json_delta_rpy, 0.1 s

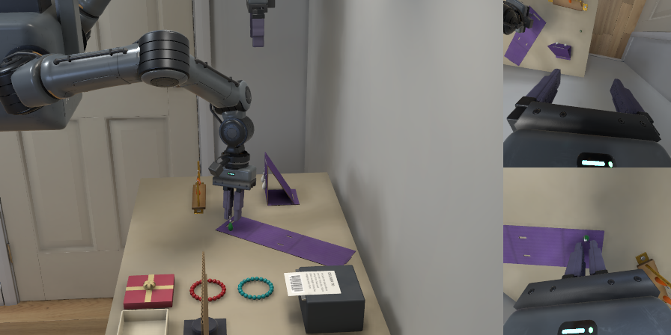R 482 -206 40, -7 -17 -98, -93 38 0, 14. L 561 83 404, 0 0 -100, 0 100 0, 94. Base. Camera 453 -1582 798, 5 91 -42, 100 -6 -1

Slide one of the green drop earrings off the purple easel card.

{"right": {"position": {"x": 0.6, "y": 0.2, "z": -0.5}}}
